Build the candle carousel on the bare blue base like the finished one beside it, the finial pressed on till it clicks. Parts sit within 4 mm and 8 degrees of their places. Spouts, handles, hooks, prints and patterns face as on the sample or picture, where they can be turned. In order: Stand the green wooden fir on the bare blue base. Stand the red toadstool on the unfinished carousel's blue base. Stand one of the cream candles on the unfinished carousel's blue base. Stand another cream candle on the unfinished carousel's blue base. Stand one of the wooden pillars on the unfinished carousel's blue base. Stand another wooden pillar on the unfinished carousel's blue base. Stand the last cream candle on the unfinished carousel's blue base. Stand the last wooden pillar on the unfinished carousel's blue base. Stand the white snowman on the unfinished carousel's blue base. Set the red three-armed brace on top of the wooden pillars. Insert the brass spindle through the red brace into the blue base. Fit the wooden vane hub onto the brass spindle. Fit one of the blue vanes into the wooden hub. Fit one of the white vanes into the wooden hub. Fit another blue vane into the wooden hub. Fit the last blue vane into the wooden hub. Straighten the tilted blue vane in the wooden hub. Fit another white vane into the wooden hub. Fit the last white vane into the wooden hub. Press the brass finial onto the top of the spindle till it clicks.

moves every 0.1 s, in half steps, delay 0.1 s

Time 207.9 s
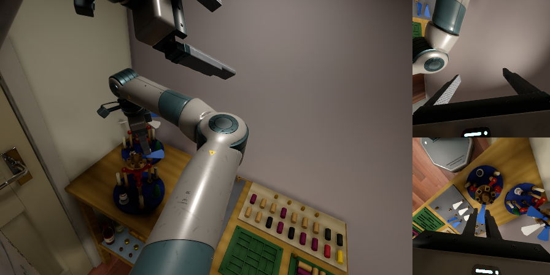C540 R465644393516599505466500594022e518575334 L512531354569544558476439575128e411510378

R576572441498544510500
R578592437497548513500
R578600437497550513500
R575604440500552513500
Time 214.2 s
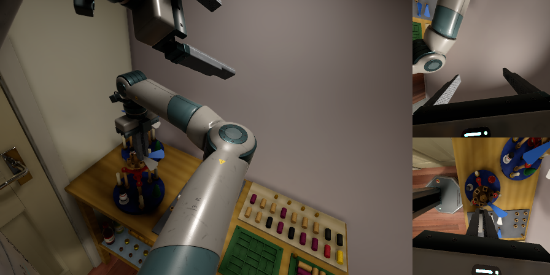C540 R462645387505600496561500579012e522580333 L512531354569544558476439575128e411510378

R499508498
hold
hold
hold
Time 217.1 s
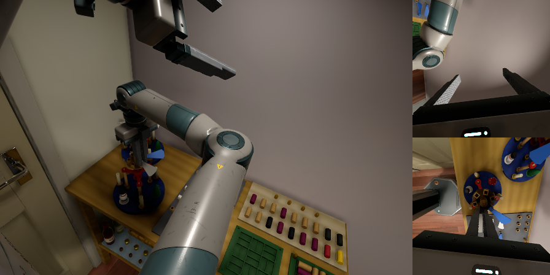C540 R461652387504600497561500579012e522584333 L513531354569544558476439575128e411510378

hold
hold
hold
hold
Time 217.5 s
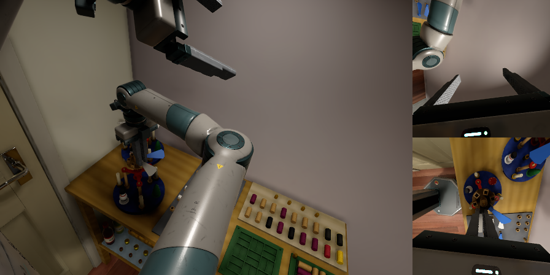C540 R461652387504600497561500579012e522584333 L513531355569544558476439575128e411510378

hold
R500500497500500500510
hold
hold
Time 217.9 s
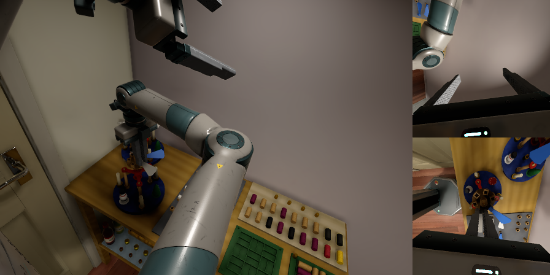C540 R461652387505600497561500579022e522584333 L513531354569544558476439575128e411510378

hold
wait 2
R500492497
R500480497
R502464496
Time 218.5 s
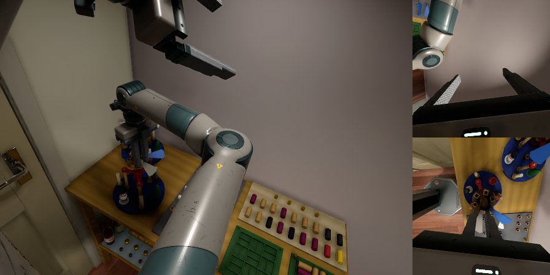C540 R461652387505600496561500579022e522584333 L513531354569544558476439575128e411510378

R506440495
R518426493
R538434487501498502500
R565456478
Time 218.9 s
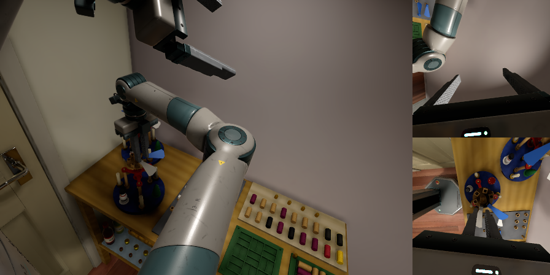C540 R462645387505600497561500579022e523580333 L513531355569544558476439575128e411510378

R591492473501496502500
R609524469501496502500
R619550466501494502500
R623564465501494502500
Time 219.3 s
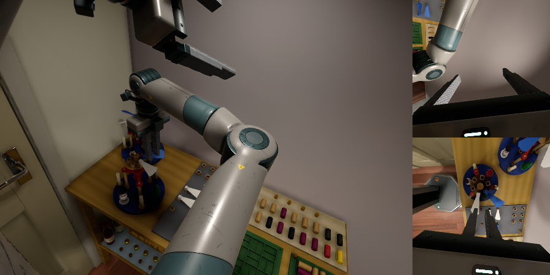C540 R474641384504600498560500580022e534578328 L513531354569544558476439575128e411510378

R623570465501494502500
R622574463500494503500
R623576465
R623576465501494502500
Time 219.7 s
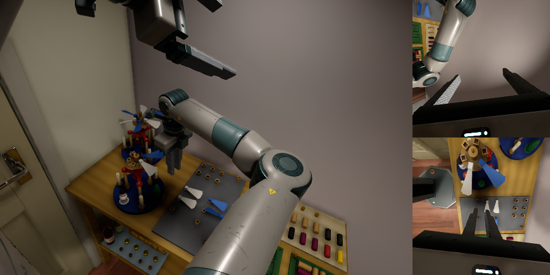C540 R493652379503600498557500582022e549585318 L513531354569544558476439575128e411510378

R623576465501494502500
R623576465501494502500
R622576466501496502500
R619578466501496502500
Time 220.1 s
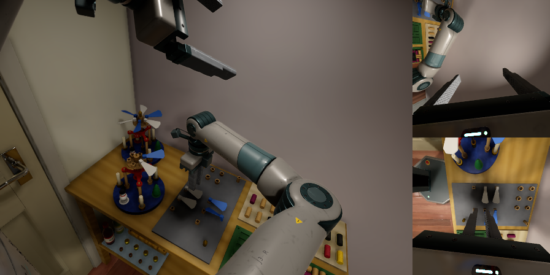C540 R513664374502600499555500584022e562592306 L513531354569544558476439575128e411510378

R617582467501494502500
R607588470501494502500
R588590475
R563588480501496502500
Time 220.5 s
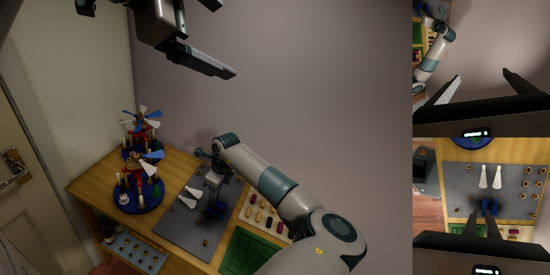C540 R531677369500600499553500585022e571600295 L513531354569544558476439575128e411510378

R538576487
R519558492
R507534497502500499500
hold
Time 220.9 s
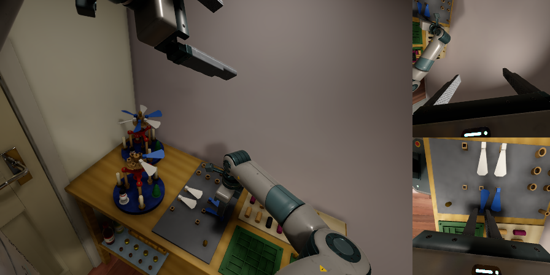C540 R540690367499600500551501586022e572606290 L513531354569544558476439575128e411510378

hold
hold
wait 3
R496498501
hold
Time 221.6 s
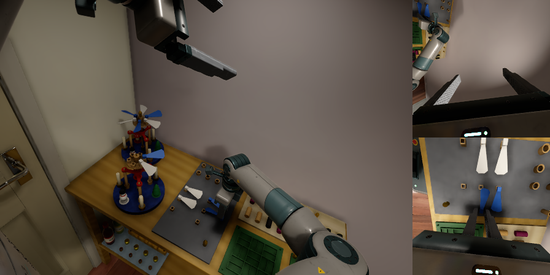C540 R540692367500600500551500586022e572608289 L513531354569544558476439575128e411510378

R496498501
hold
hold
R497506500500500500503
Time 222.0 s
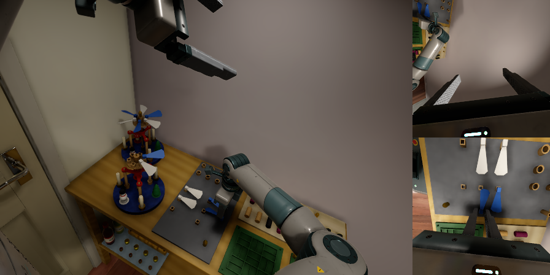C540 R540692367500600500551500586022e572608290 L513531354569544558476439575128e411510378

R497512500
R497522500
R497526500
R499526498
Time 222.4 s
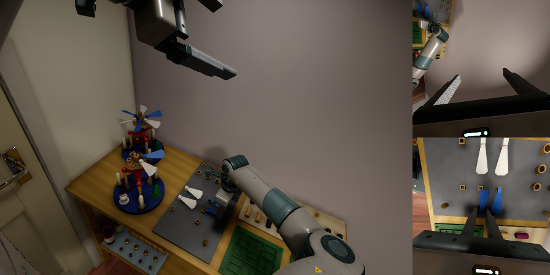C540 R540695367499600500551500586025e572609290 L513531354569544558476439575128e411510378

R499520498
R499512498
hold
hold
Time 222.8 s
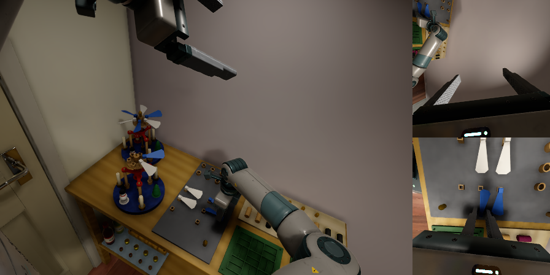C540 R540698367500600500551500586025e571611290 L513531354569544558476439575128e411510378

hold
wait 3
R499498498499498498475
hold
hold
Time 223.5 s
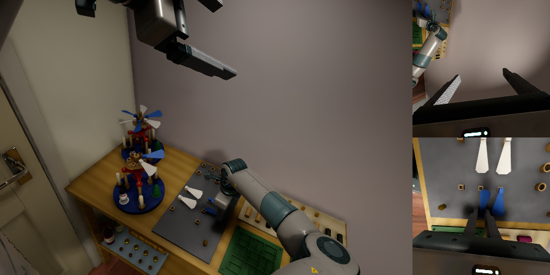C540 R540698367500600500551500586013e571611290 L513531354569544558476439575128e411510378

R497498500500500500500
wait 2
R499492498
R499482498
R499470498
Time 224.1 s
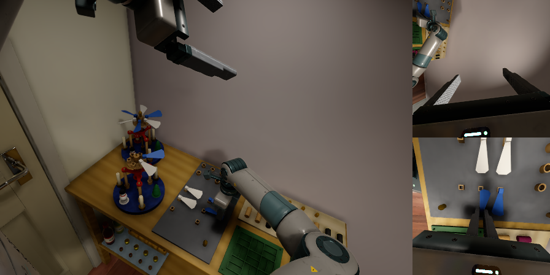C540 R540698367500600500551500586012e571611291 L513531354569544558476439575128e411510378

R499464498
R499458498
R499450498
R493432501
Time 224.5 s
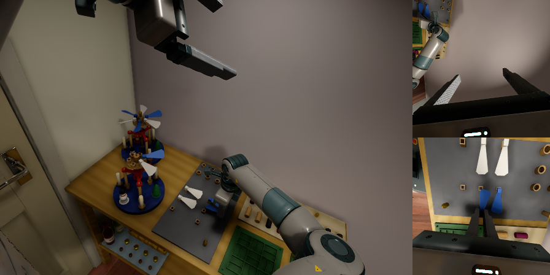C540 R540693367500600500551500586012e572608290 L513531354569544558476439575128e411510378

R484408503501502502500
R472386507503504503500
R456376512503504503500
R438376519504504505500
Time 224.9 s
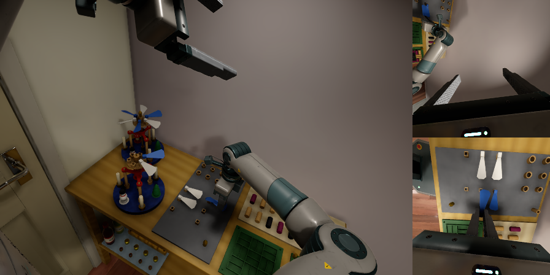C540 R537679368499600501552500586012e573602291 L513531354569544558476439575128e411510378

R420386526502504506500
R404400531502504506500
R390414535502504506500e455456565
R378426540504506505500
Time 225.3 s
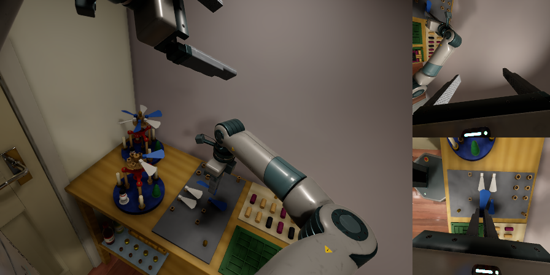C540 R525661372496600502554500584012e571593296 L513531354568544558476439575128e411510378

R372436542
R367444543504506505500
R367448543504504505500
R365448542505504506500
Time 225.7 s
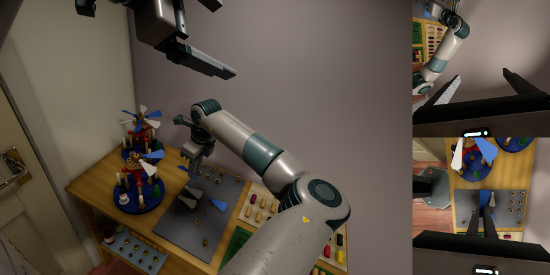C540 R505651379495600504556500583012e562587307 L513531354568544558476439575128e411510378

R365448542505504506500
R365448542504506505500
R367450543504506505500
R366450544504504505500
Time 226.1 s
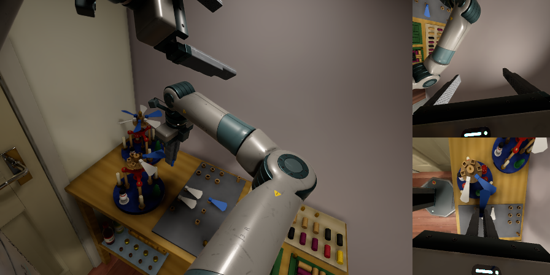C540 R484644386492599506558500581012e549583318 L513531354568544558476439575128e411510378

R366452544505504506500
R366464541507504505500
R368480540507506505500
R384504535
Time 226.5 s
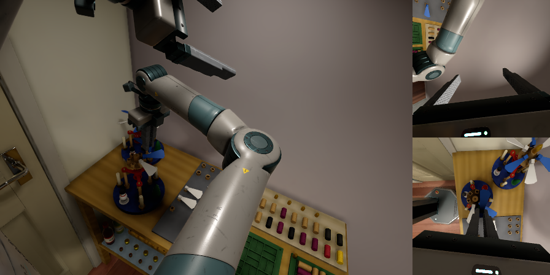C540 R463637393490599508560500580012e533579328 L513531354568544558476439575128e411510378

R409532527
R440548518503502503500
R466552509
R487542503
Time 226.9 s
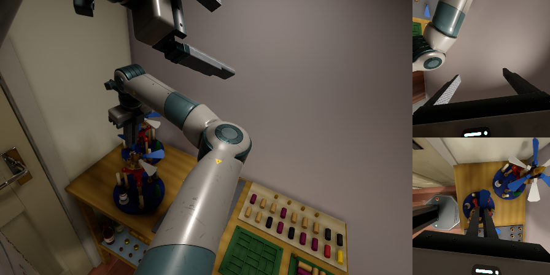C540 R449642398489599510562499579012e520581334 L512531355569544558476439575128e411510378

R496526498
hold
hold
hold
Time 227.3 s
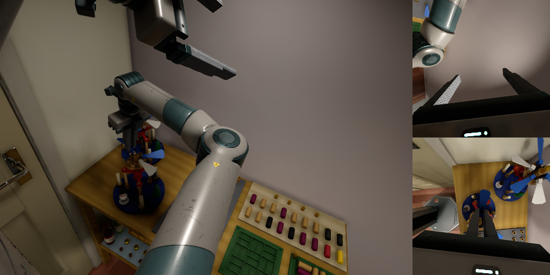C540 R448646399488599510562499579012e519584334 L513531354569544558476439575128e411510378

hold
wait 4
R502498496
R503498495
hold
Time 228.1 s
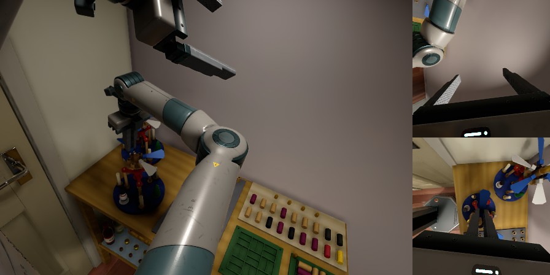C540 R448646399488599510562499579012e519584334 L513531354569544558476439575128e411510378

hold
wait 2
R499500496
R501504494503502500500
R501508494
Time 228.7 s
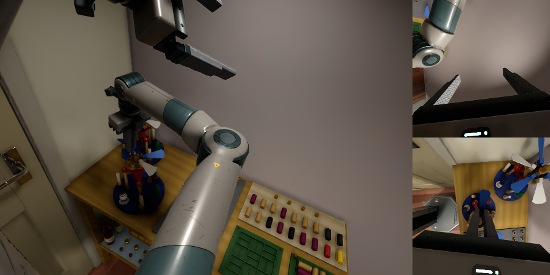C540 R449646398488599510562499579012e520584334 L513531354569544558476439575128e411510378

R503510495
R502512496
R500512497
R500512497500498500500
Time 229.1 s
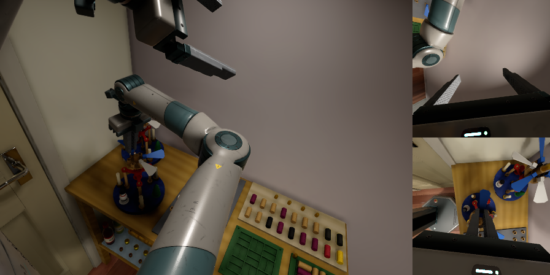C540 R449648398488599511563499578012e521585334 L513531354569544558476439575128e411510378

R500512497
R500518497
R500522497500498500500
R502498499500500500500
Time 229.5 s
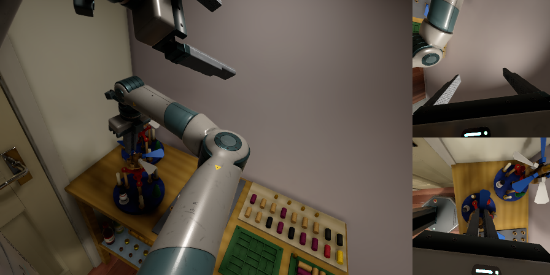C540 R448649398488599512562498579012e520586334 L512531354569544558476439575128e411510378

R503498497
hold
hold
hold
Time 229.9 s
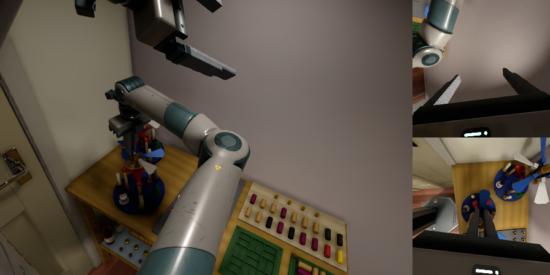C540 R449649398487599512562499579012e520586334 L513531355569544558476439575128e411510378

hold
R499500496500498500500
R500504497
R500508497
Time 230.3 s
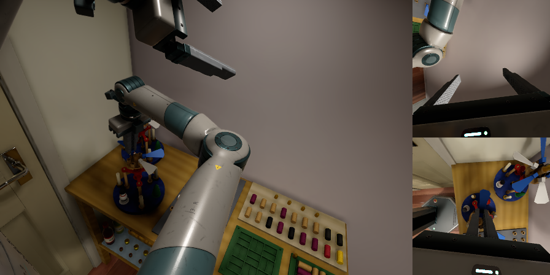C540 R449649398488599512562499579012e521586334 L513531354569544558476439575128e411510378

R500512497
R502516496
R502520496
R502524496
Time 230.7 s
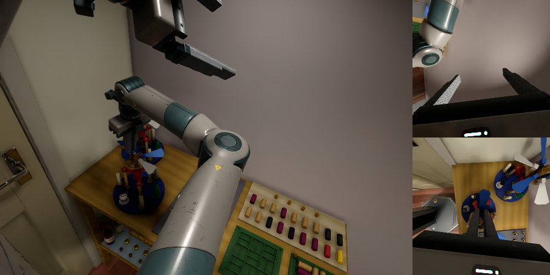C540 R448649398487598512561499579012e521586334 L512531354569544558476439575128e411510378

R502530496
R502534496
R503536495
R503528497
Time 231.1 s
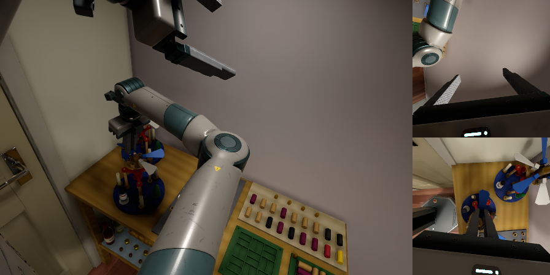C540 R448651398487598512561498579013e520587334 L512531354569544558476439575128e411510378

R503522495
R503522495
R503524495
R503526495
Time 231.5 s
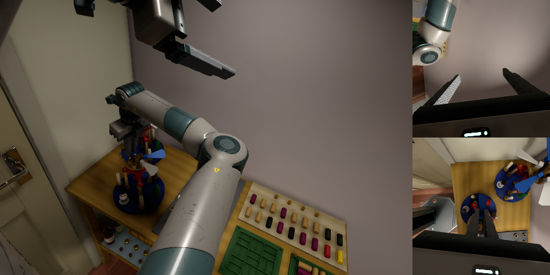C540 R448653398487598512561498579013e520589334 L512531354569544558476439575128e411510378

R503528495
hold
hold
R503514495497500500510
R503502497497500500509
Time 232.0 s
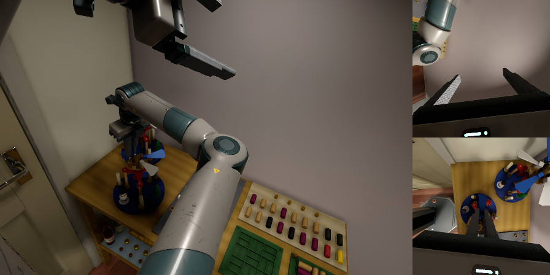C540 R448653398487598512561498579013e520589334 L512531354569544558476439575128e411510378

R503500497
R503498497
R502486496
R501468494
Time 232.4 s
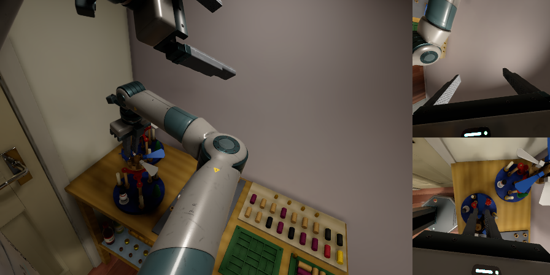C540 R448653398487599511561500579022e520588334 L513531355569544558476439575128e411510378

R503438495
R509416495502498499500
R529416492
R556434486499494498500
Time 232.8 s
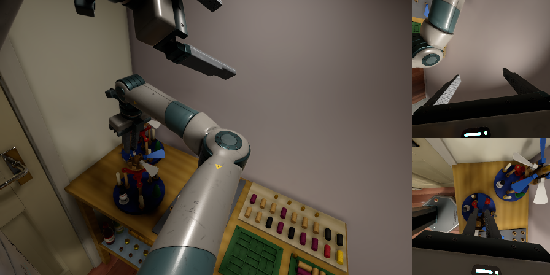C540 R449646398487599511561499579022e521584334 L513531354569544558476439575128e411510378

R589470482497492497500
R613506478495490497500
R630538477495490494500
R636558475495488494500
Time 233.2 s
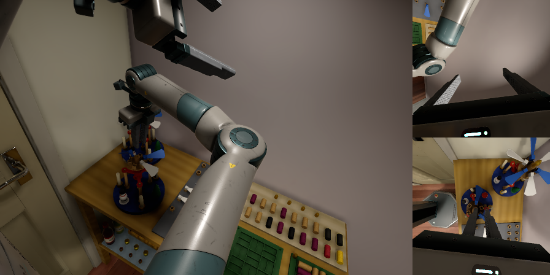C540 R460639396488599510558499581022e529580330 L512531354569544558476439575128e411510378

R636570475494488492500
R636572475494488492500
R635574473495488494500
R635576473495488494500
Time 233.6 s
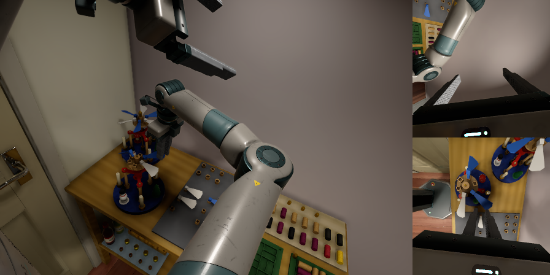C540 R481649393491599506553499585022e542585324 L513531354569544558476439575128e411510378

R636574475495488494500
R636576475495488491500
R635578476495488491500
R631582474497488493500
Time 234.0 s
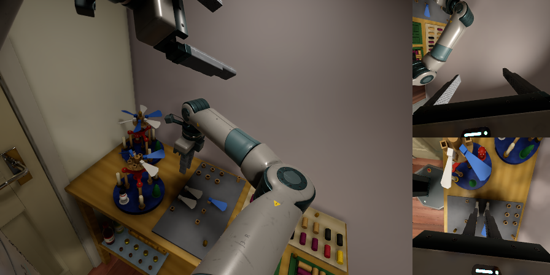C540 R503661389494600503547500588022e552591316 L513531354569544558476439575128e411510378

R625590476497488493500
R612598479497488493500
R589606482497488493500
R564604487
